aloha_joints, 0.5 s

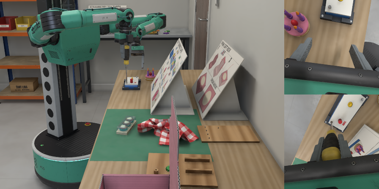R joints 109 27 -96 99 107 -91 -95, 553 -66 184, 0 -1 -100, 23 97 -1, 29. L joints 93 56 -97 137 73 -60 32, 452 125 69, 29 -40 -87, -81 -59 0, 85. Torso joints 468. Base. Camera 1686 -1381 582, -58 74 -34, 79 61 -1
[1.624, 0.975, -1.690, 2.390, 1.267, -1.040, 0.560, 0.77, 1.906, 0.463, -1.670, 1.732, 1.873, -1.581, -1.659, 0.26, 0.468, 0.000, 0.000, 0.000]

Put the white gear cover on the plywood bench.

[1.624, 0.975, -1.689, 2.391, 1.268, -1.041, 0.560, 0.77, 1.939, 0.458, -1.694, 1.725, 1.897, -1.570, -1.353, 0.01, 0.468, 0.000, 0.000, 0.000]
